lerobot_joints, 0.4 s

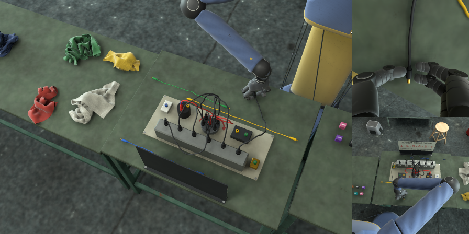R joints 77 47 -121 125 -66 -30 -146, 455 -273 876, -2 -8 -100, 66 -75 5, 17, tips 0 -21 159, 15 19 160, -15 19 160. Torso joints 931. Base. Camera 1499 11 2623, -36 -31 -88, -50 86 -9
{"j1.pos": 76.9, "j2.pos": 47.1, "j3.pos": -120.6, "j4.pos": 125.0, "j5.pos": -66.0, "j6.pos": -29.9, "j7.pos": -145.7, "grip.pos": 11, "thumb_x.pos": 0.0, "thumb_y.pos": -20.5, "thumb_z.pos": 158.5, "index_x.pos": 15.2, "index_y.pos": 19.5, "index_z.pos": 160.0, "middle_x.pos": -15.2, "middle_y.pos": 19.2, "middle_z.pos": 160.2, "t1.pos": 931.3, "forward.pos": 0.0, "left.pos": 0.0, "turn_left.pos": 0.0}

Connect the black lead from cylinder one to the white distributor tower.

{"j1.pos": 76.2, "j2.pos": 47.5, "j3.pos": -120.9, "j4.pos": 124.9, "j5.pos": -65.3, "j6.pos": -30.6, "j7.pos": -146.5, "grip.pos": 11, "thumb_x.pos": 0.0, "thumb_y.pos": -20.8, "thumb_z.pos": 158.5, "index_x.pos": 15.2, "index_y.pos": 20.1, "index_z.pos": 160.0, "middle_x.pos": -15.2, "middle_y.pos": 19.7, "middle_z.pos": 160.4, "t1.pos": 931.3, "forward.pos": 0.0, "left.pos": 0.0, "turn_left.pos": 0.0}
